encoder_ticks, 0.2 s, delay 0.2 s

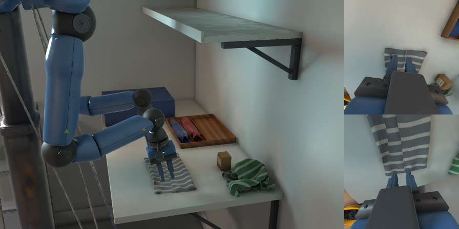R joints -17 -19 120 -4 -91 -69, 347 -149 59, 19 -2 -98, 98 -7 19, 25. L joints -27 -13 115 -4 -92 112, 365 88 59, 19 -1 -98, 98 -7 19, 25. Torso joints 746. Base. Camera 38 -1222 709, 28 89 -35, 95 -30 -1
1851,1830,3411,2002,1017,1266,25,1737,1898,3358,1998,1004,3328,25,746,0,0,2048

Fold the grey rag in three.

1871,1873,3415,2043,867,1249,30,1757,1941,3356,2043,859,3312,28,746,0,0,2048
